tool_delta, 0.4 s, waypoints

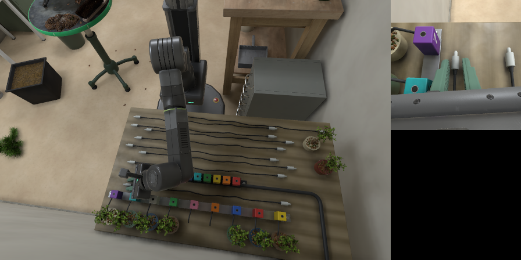R -287 725 113, -70 71 1, 2 0 100, 20. Base. Camera 740, -6 91 41, 100 7 0

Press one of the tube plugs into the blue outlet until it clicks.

R499500501500500500480 B500500500
